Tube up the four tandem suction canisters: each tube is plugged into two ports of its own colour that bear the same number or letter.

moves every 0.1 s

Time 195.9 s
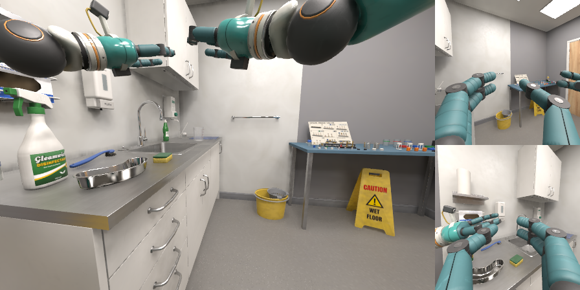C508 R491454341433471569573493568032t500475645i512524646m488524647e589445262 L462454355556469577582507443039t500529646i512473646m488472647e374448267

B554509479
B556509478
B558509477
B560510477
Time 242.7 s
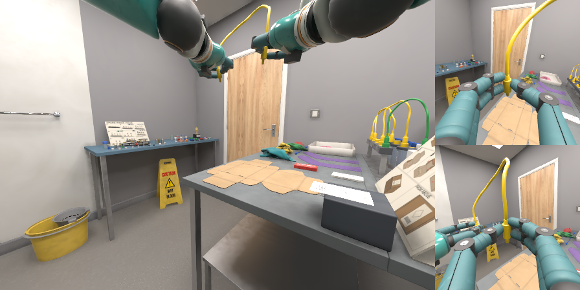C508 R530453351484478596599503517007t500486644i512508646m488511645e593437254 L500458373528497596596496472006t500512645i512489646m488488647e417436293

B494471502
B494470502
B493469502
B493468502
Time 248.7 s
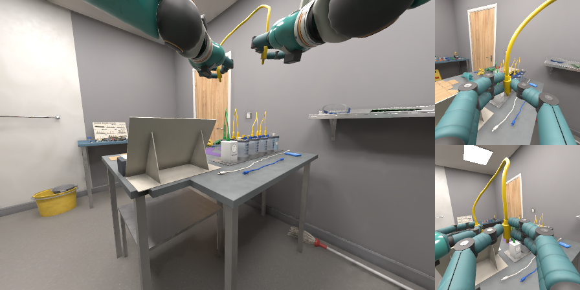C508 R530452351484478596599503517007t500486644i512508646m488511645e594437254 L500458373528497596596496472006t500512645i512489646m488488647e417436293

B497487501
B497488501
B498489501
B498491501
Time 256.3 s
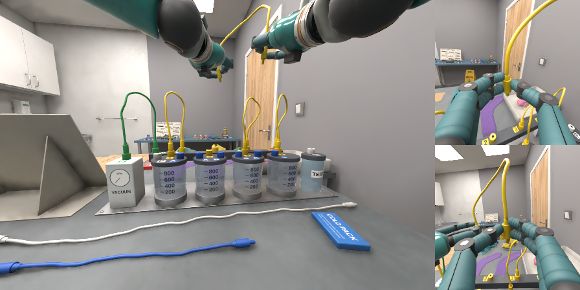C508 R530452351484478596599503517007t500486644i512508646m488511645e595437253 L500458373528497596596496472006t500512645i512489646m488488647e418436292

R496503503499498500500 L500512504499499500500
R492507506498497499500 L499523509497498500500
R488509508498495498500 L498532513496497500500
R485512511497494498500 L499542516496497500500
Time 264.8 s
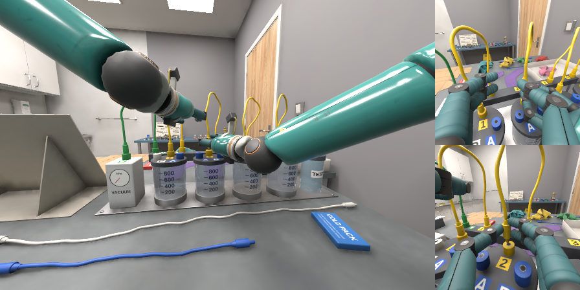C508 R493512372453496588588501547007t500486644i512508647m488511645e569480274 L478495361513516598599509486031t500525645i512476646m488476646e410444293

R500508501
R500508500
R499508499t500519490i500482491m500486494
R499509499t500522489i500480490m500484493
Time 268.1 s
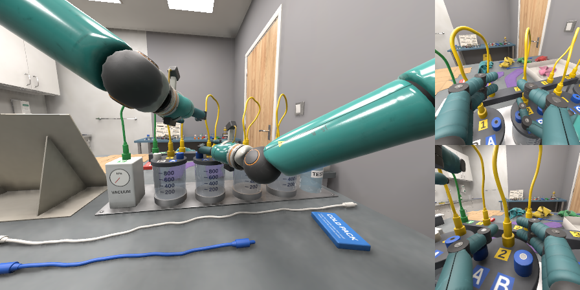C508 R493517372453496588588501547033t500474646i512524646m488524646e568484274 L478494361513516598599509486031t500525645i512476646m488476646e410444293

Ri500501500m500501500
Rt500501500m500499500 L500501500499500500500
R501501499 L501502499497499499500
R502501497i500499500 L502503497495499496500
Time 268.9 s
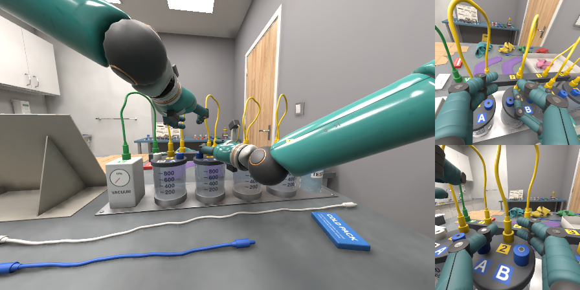C508 R495516368453497588588501547032t500475646i512524646m488524647e571482273 L480498356511537592599488493031t500525645i512476646m488476646e408442292

R506498491500500499500 L506509488480493484500
R508497491 L505509488480492484500
R512493491499502497500 L505509488480492484500e498494496
R518488491498503495500 L505509489480491484500e498496497
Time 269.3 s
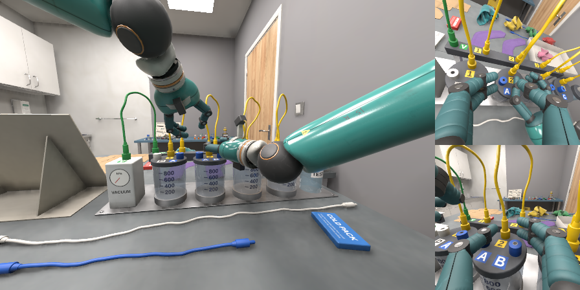C508 R500513364455499589589498545031t500475646i512524646m488524647e576478272 L483502351514560579593465511031t500525645i512476646m488476646e407440290

R524482490498504493500 L504509489480490484500
R529479490497506492500 L504510489480489484500
R533474492497507491500e515455489 L505509489481487484500
R534474493497508492500 L506510488481486485500
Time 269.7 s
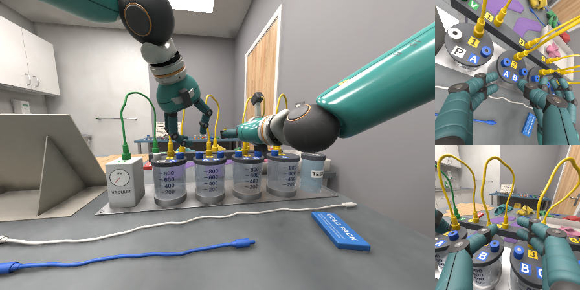C508 R513503360464507593592489537031t500475646i512524646m488524647e584461268 L485506345518577561578451539031t500525645i512476646m488476646e405441290

R533476494497509496500 L508512487481485486500
R531478496497509499500 L510514486481484487500
R528482499498509502500 L512515485480482490500
R526483500499509506500 L514517484480481492500
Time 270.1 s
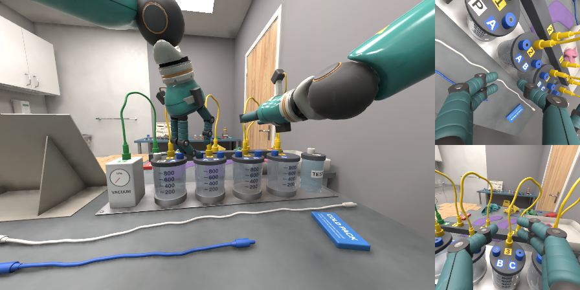C508 R527494359477511597596490524031t500475646i512524646m488524647e589449263 L490512339520589541554455571031t500525645i512476646m488476646e408443292

R525485501499510507500 L516518484481480495500
R522486500498509507500 L518519482481480497500e524504510
R520487499498508507500 L519521479482479499500
R519488498499507505500 L521523477484478501500
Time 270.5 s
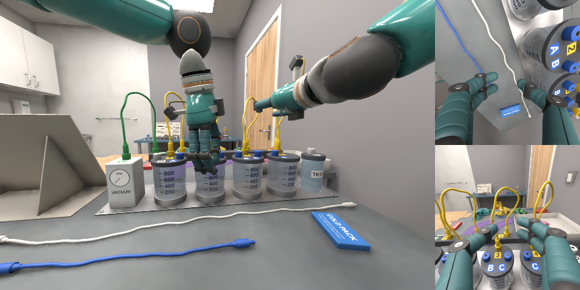C508 R537488358488511599599501512031t500475646i512524646m488524647e593445259 L498522330514597520526477594031t500525645i512476646m488476646e418446297

R518490496499506502500 L524527475485477503500
R517489494498505501500 L526528474486477505500
R518487491498506500500 L525530474488478507500
R521485488498506499500 L520529477491482507500e538512505
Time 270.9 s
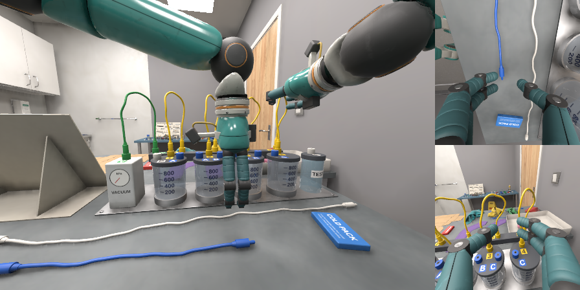C508 R545483355497513599600502503031t500475646i512524646m488524647e596440254 L508534318502600503494498600031t500525645i512476646m488476646e435452301

R525482486497507498500 L511524487495489504500
R525482486497508498500 L504518496
R518485489498506499500 L501512500
R511493494 L500507500
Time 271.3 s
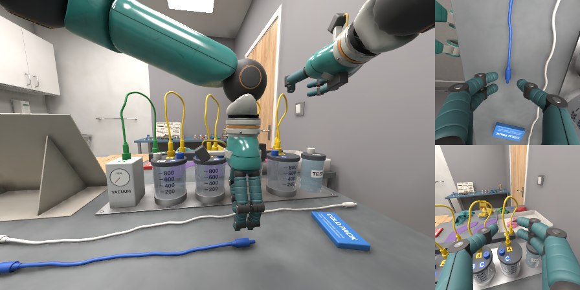C508 R555476350506517598600500494031t500475646i512524646m488524647e600433247 L510541316500600500487500599031t500525645i512476646m488476646e442456302

R505498498499501500500 L500503500500500500500
hold
hold
L500504500t500499500i500501500m500501500
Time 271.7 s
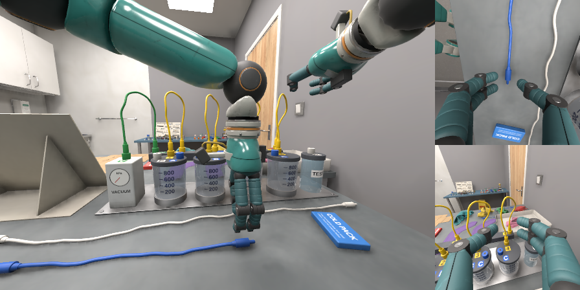C508 R555475349506518598600500494031t500475646i512524646m488524647e600432246 L510542316500600500487500599031t500525645i512476646m488476646e442456303

L501508500t500495500i500505500m500505500
L501515500
L502520500t500497499i500502499m500502499
L502521500500501500500t500488496i500509497m500509497
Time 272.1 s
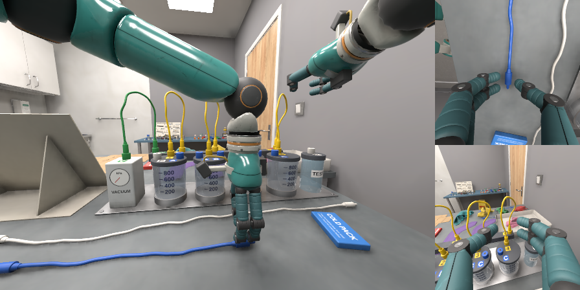C508 R555476349506518598600500493031t500475646i512524646m488524647e600432246 L511549315500600500487500599022t500520645i512481646m488481646e444460303

L501518500t500496499i500503499m500503499
R500499500 L500515500t500491497i500507498m500507498e504506500
L500512499t500506502i500497502m500497502
L500509500
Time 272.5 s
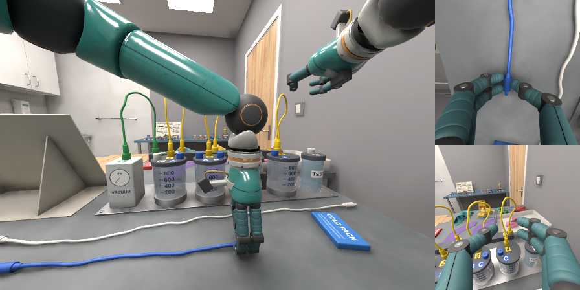C508 R555475349506517598600500493031t500475646i512524646m488524647e600432245 L511555316500600500488500599014t500515644i512484645m488484645e445464303

L499509500t500508503
L500506500t500504502m500497501
Lt500498501i500503501m500503501
hold
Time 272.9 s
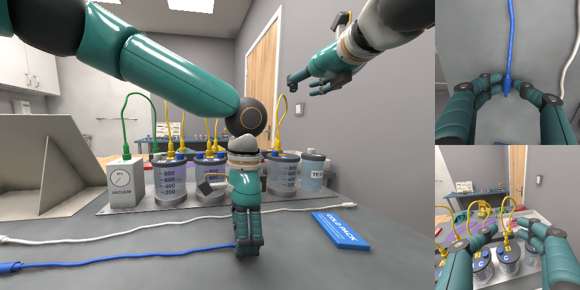C508 R555476349506518598600500493031t500475646i512524646m488524647e600432246 L511555316500600500488500599016t500517645i512484646m488484646e445465304

Lt500497501i500504501
Lt500496500i500505500m500504500
Li500505500m500504500
Lt500501500i500501500m500499500
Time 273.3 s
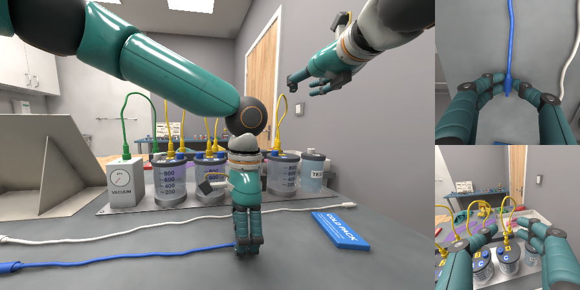C508 R555476349506518598600500494031t500475646i512524646m488524647e600432246 L511555316500600500488500599012t500516645i512487647m488486646e445465304

Lt500490496i500508497m500507497
Lt500479490i500516493m500515493
Lt500472485i500521490m500521490
Lt500474486i500521490
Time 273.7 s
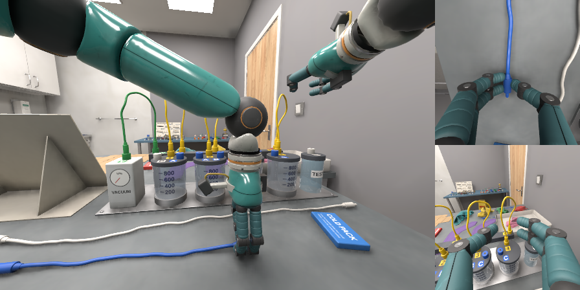C508 R555476349506518598600500494031t500475646i512524646m488524647e600432246 L511556316500600500488500599007t500513644i512488646m488488645e445465304

hold
hold
R495502499501499500500t500496500i500504500m500504500 L499502500t500476487
R488506496501497500500 L499498500
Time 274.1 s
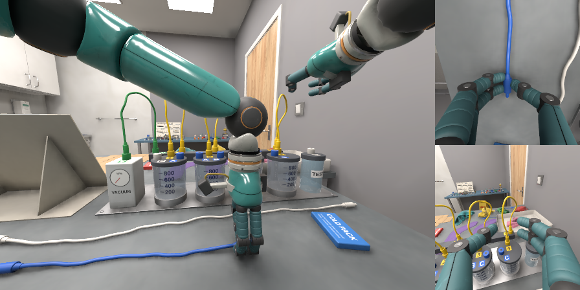C508 R554476349505517598600500495035t500473646i512525646m488525647e600432246 L511555316500600500488500599007t500513644i512488645m488488645e445465304

R477510492502494499500 L499491500
R467513488503491499500 L498482501500499499500t500478488i500519491m500518492
R463516485503490499500 L493476505498494497500t500483492i500514494m500514494
R464516486502490499500 L486474511495487495500
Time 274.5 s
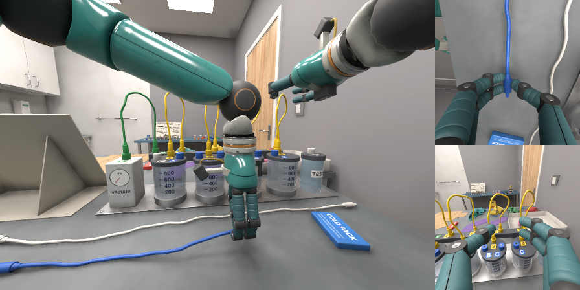C508 R539482343493513599600499508039t500471646i512528646m488528647e598436250 L509547317503600498482503598008t500513644i512488646m488488645e441461303

R471513490502491500500 L480475516493482493500e466490498
R479510493502494500500 L476478517492479491500i500515494m500514495e461493496
R484509494501495499500 L474480518491477489500e457497494
R485507495501495499500 L473480519491476488500
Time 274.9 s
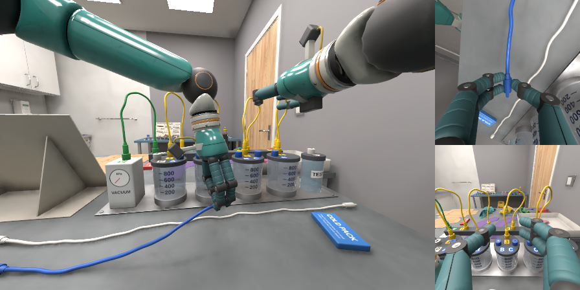C508 R530486340483511598599497517039t500471646i512528646m488528647e596439254 L499537325520597489453519586008t500513644i512488646m488488646e425458302

R485509495500496500500 L472479520491476489500
R484509495500496500500 L473475520491476489500
R482510494501494500500 L473470519491476489500
R478513493501493500500 L473465518492477490500
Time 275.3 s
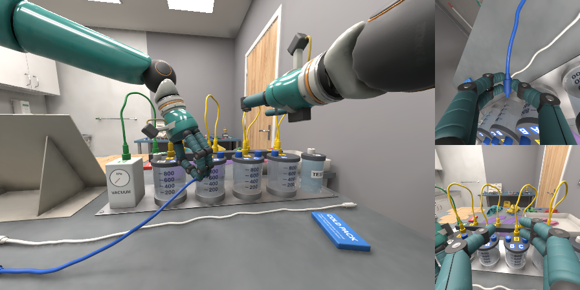C508 R522490338476510597597497525039t500471646i512528646m488528647e594442257 L487525333541591488430539560008t500513644i512488646m488488646e407458297

R474516492500492501500 L473457517493479491500e472487484
R471519491499491501500 L473451516493482493500e478483484
R470520489499490500500 L469451514492482494500e480486484
R470520487499490500500 L463454512490481495500e479489483
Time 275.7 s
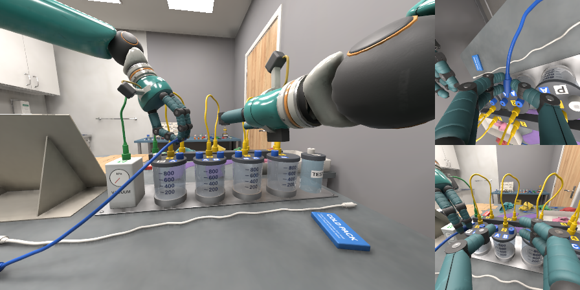C508 R509498333463510592593498538039t500471646i512528646m488528647e590448262 L474504340553584492422553533008t500513644i512488646m488488646e396452289

R472520485499490500500 L456460511489481495500e478491481
R474520484499489500500 L452467510489481494500t500482492i500516493m500516493e478494481
R474517483499489500500 L448467509489480493500t500483492i500515493m500515493
R474518481499489500500 L446470508488480493500
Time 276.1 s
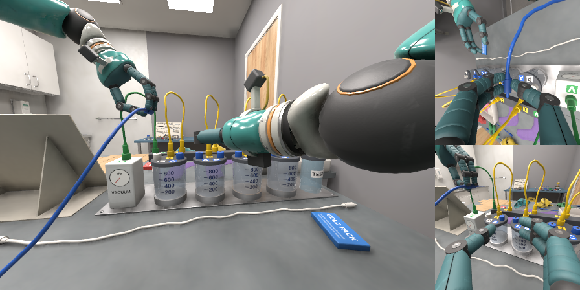C508 R497507326449512585585499552039t500471646i512528646m488528647e586454266 L452488344563577496423563499008t500513644i512488646m488488646e385449280

R473519479499487500500 L449469507489482493500t500483492
R470521477499486499500e490514508 L456465506491484494500m500514494
R466524474499485499500e486517509 L470459504493489496500
R462526472499483500500e484521510 L482454503496494498500
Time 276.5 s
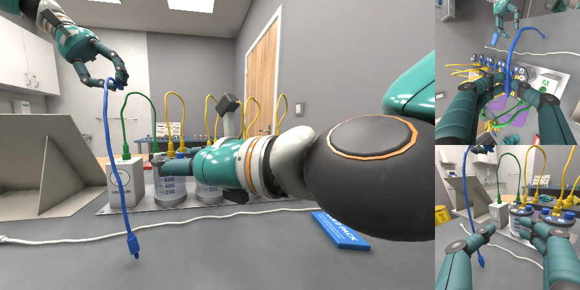C508 R482516315432514572572498569039t500471646i512528646m488528647e582461269 L435471346570571500431568476008t500513644i512488646m488488646e381448275

R462527471499482500500e484523509 L493453502t500480490i500517492m500516492
R463527472498483499500e484524508 L499455501t500482491i500516493m500515493
R468521476499486499500e485520506 L501459500500499500500t500483492i500515493m500514494
R474517481499488500500e487517504 L500468500
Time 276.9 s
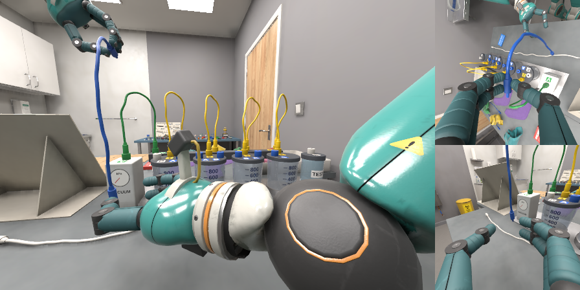C508 R466527303417515553554499584039t500471646i512528646m488528647e574471273 L434452346570571501431568474008t500513644i512489646m488488646e387442278

R483512487499492500500 L500478500500499499500
R490507492499495500500 L501487500
L500494500
R499501499
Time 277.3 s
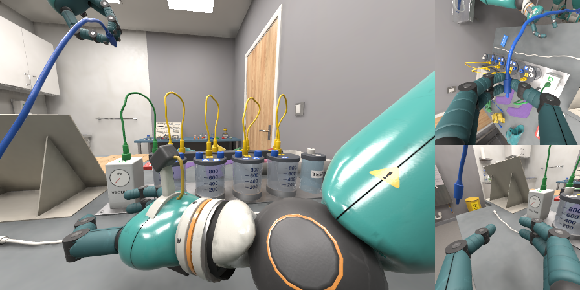C508 R462530300414516548548500588039t500471646i512528646m488528647e572475273 L434447346571571501432568473008t500513644i512489646m488488646e390439279

R500500500
hold
hold
hold
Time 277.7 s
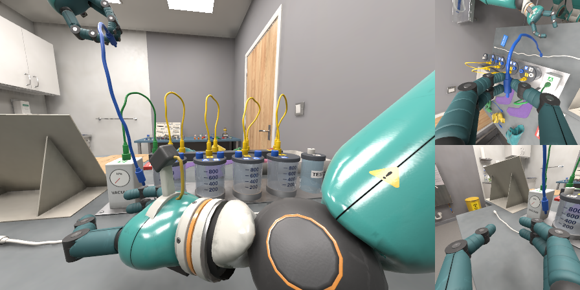C508 R462530300414516548548500588039t500471646i512528646m488528647e572475273 L434447346571571501432568473008t500513644i512489646m488488646e390439279

hold
hold
hold
hold
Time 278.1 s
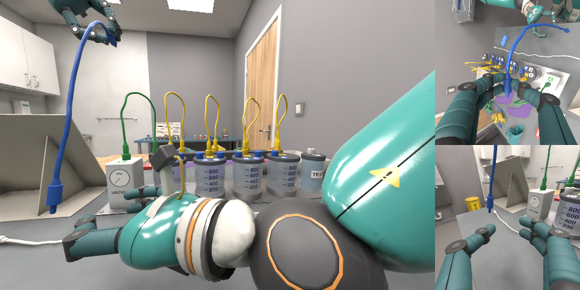C508 R462530300414516548548500588039t500471646i512528646m488528647e572475273 L434447346571571501432568473008t500513644i512489646m488488646e390439279

hold
hold
hold
hold
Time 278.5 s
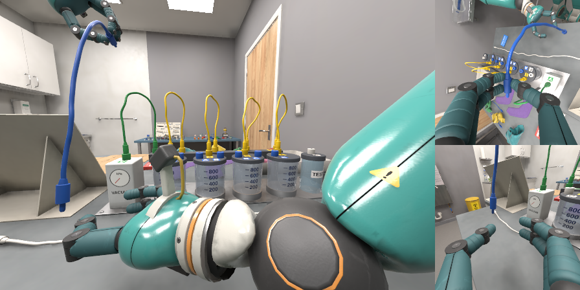C508 R462530300414516548548500587039t500471646i512528646m488528647e572475273 L434447346571571501432568473008t500513644i512489646m488488646e390439279

hold
hold
hold
hold
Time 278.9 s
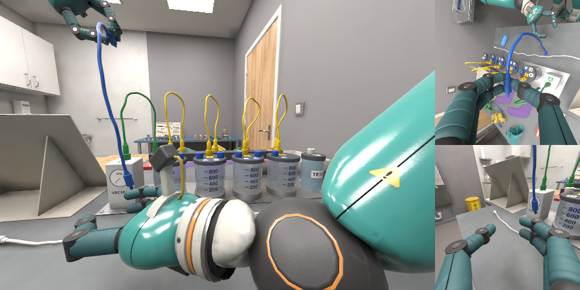C508 R462530300414516548548500587039t500471646i512528646m488528647e572475273 L434447346571571501432568473008t500513644i512489646m488488646e390439279

hold
hold
hold
hold
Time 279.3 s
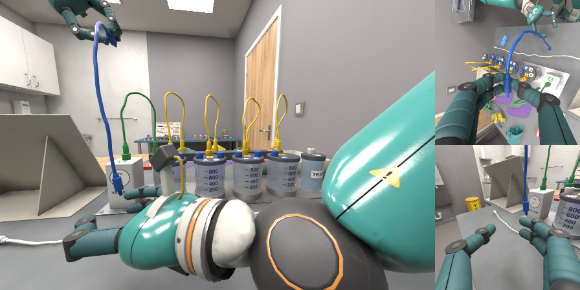C508 R462530300414516548548500587039t500471646i512528646m488528647e572475273 L434447346571571501432568473008t500513644i512489646m488488646e390439279

hold
hold
hold
hold
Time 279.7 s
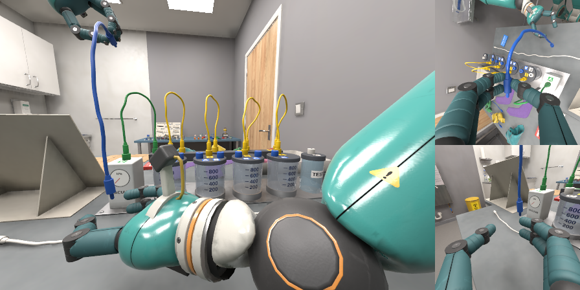C508 R462530300414516548548500587039t500471646i512528646m488528647e572475273 L434447346571571501432568473008t500513644i512489646m488488646e390439279

hold
hold
hold
hold
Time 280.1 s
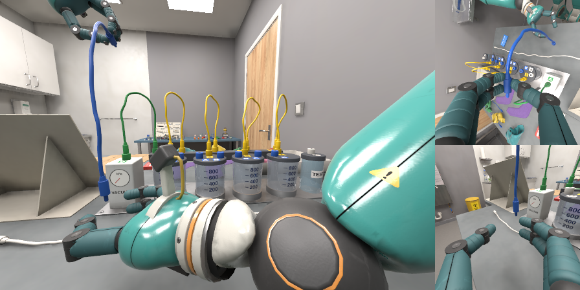C508 R462530300414516548548500587039t500471646i512528646m488528647e572475273 L434447346571571501432568473008t500513644i512489646m488488646e390439279

hold
hold
hold
hold
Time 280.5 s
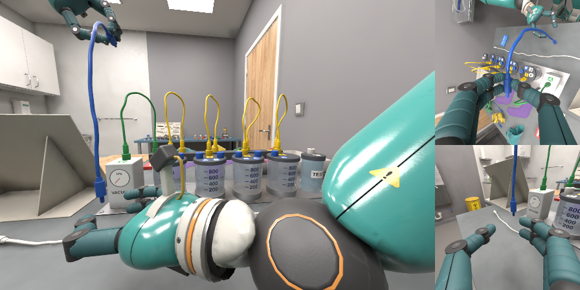C508 R462530300414516548548500587039t500471646i512528646m488528647e572475273 L434447346571571501432568473008t500513644i512489646m488488646e390439279

hold
hold
hold
hold
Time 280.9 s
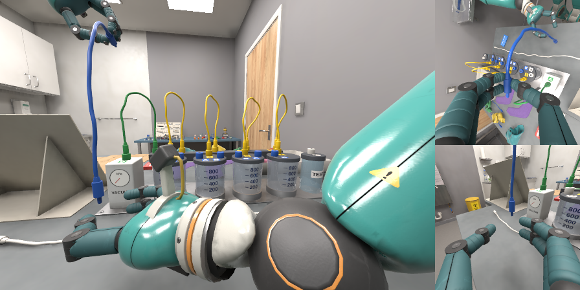C508 R462530300414516548548500587039t500471646i512528646m488528647e572475273 L434447346571571501432568473008t500513644i512489646m488488646e390439279

hold
hold
hold
hold
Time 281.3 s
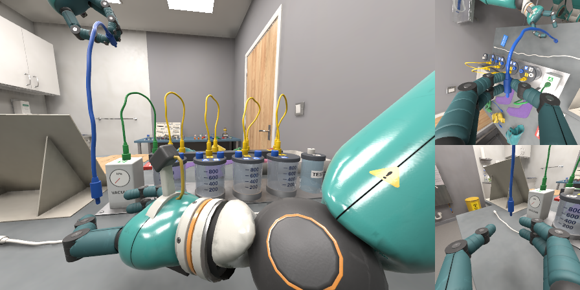C508 R462530300414516548548500587039t500471646i512528646m488528647e572475273 L434447346571571501432568473008t500513644i512489646m488488646e390439279

hold
hold
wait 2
R496497503500500501500
R492494508500500502500
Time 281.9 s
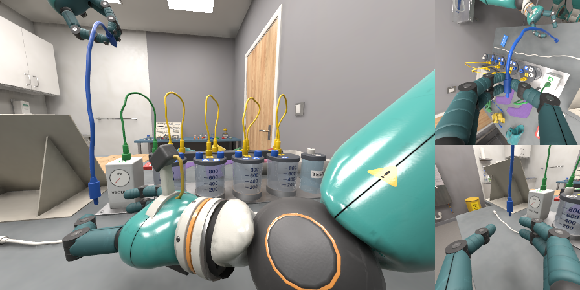C508 R462529301414515548548500587039t500471646i512528646m488528647e572475274 L434447346571571501432568473008t500513644i512489646m488488646e390439279

R487491513500500503500
R483488517501500503500t500501500
R481491516501500502500t500506498i500496499m500496499
R481497513500500502500t500504500i500497500m500497500
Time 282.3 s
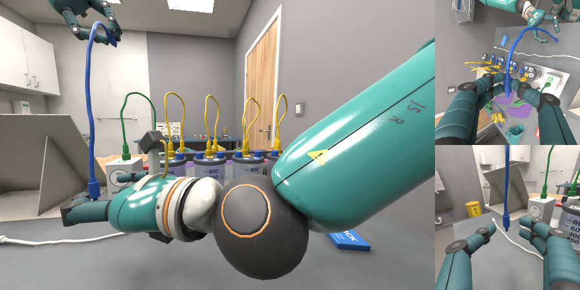C508 R455525307413511548548502588037t500473645i512527646m488527646e567476275 L434447346571571501432568473008t500513644i512489646m488488646e390439279

R485500510t500504500i500496500m500496500
R489501507t500505499i500497500m500496500
R494500503t500516495i500488497m500488497
Rt500503500i500498500m500498500 L500500500
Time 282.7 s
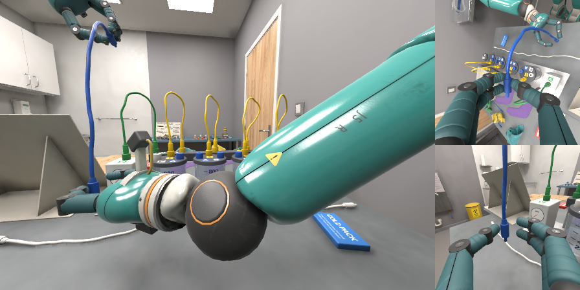C508 R450525310413511548548502588022t500481644i512521646m488521646e563478275 L434447346571571501432568473008t500513644i512489646m488488646e390439279

Rt500495502i500502501m500502501
hold
hold
Rt500498500
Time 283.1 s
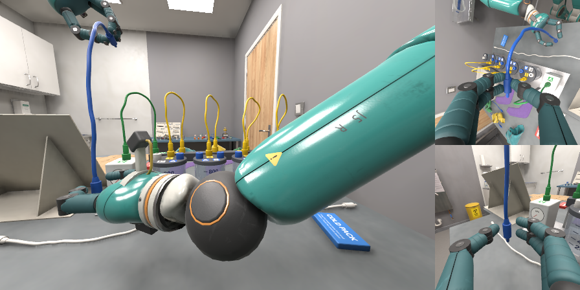C508 R450525310413511548548502588028t500477646i512522646m488522647e563478275 L434447346571571501432568473008t500513644i512489646m488488646e390439279

hold
hold
hold
hold
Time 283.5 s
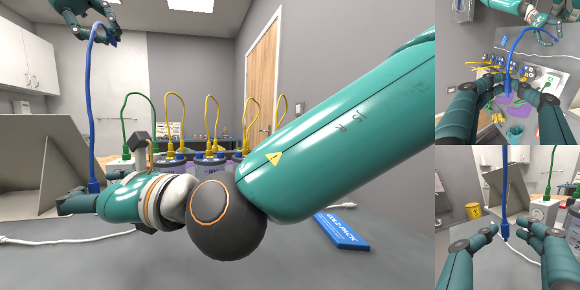C508 R450525310413511548548502588029t500476645i512523646m488522647e563478275 L434447346571571501432568473008t500513644i512489646m488488646e390439279

hold
Rt500502500i500498500m500497500 Lt500484493
Rt500503499m500497499
Rt500512496i500491497m500491497
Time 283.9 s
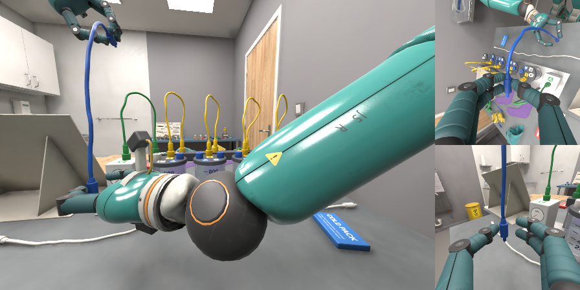C508 R450525310413511548548502588026t500478645i512521646m488520646e563478275 L434447346571571501432568473008t500513644i512489646m488488646e390439279

Rt500504500i500495500m500495500
Rt500502501
Rt500500502i500498501m500498501
Rt500503501i500496501m500496501
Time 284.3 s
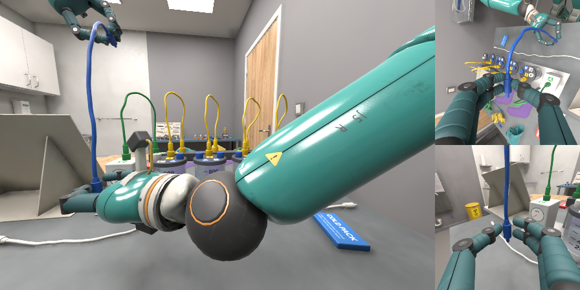C508 R450525310413511548548502588016t500483645i512516646m488515646e563478275 L434447346571571501432568473008t500514644i512489646m488488646e390439279

Rt500504500m500496500
Rt500505500i500495500m500495500
Rt500499500i500494500m500500499
Rt500505498i500496498m500496498
